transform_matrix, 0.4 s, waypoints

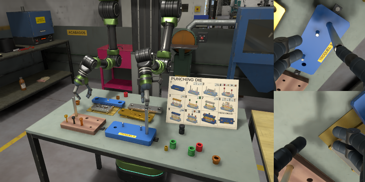R 454 -278 972, 0 0 -100, -77 64 0, 38, tips 0 -28 145, 12 27 147, -12 27 147. L 625 201 1073, 1 0 -100, 93 38 1, 49, tips 0 33 145, 12 -33 147, -12 -32 146. Base. Camera 1504 453 1540, -87 -29 -40, -31 95 -2
right matrix: -0.639 -0.769 0.003 0.454 -0.769 0.639 0.000 -0.278 -0.002 -0.002 -1.000 0.972; gripper: 0.038; thumb: 0.000 -0.028 0.145; index: 0.012 0.027 0.147; middle: -0.012 0.027 0.147
left matrix: -0.378 0.926 0.010 0.625 0.926 0.378 0.001 0.201 -0.003 0.009 -1.000 1.073; gripper: 0.049; thumb: 0.000 0.033 0.145; index: 0.012 -0.033 0.147; middle: -0.012 -0.032 0.146
base: 0.000 0.000 0.000

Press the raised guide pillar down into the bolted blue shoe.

right matrix: -0.639 -0.769 0.002 0.455 -0.769 0.639 0.001 -0.278 -0.002 -0.001 -1.000 0.972
left matrix: -0.378 0.926 -0.001 0.622 0.926 0.378 -0.002 0.202 -0.002 -0.001 -1.000 1.057; thumb: 0.000 0.034 0.146
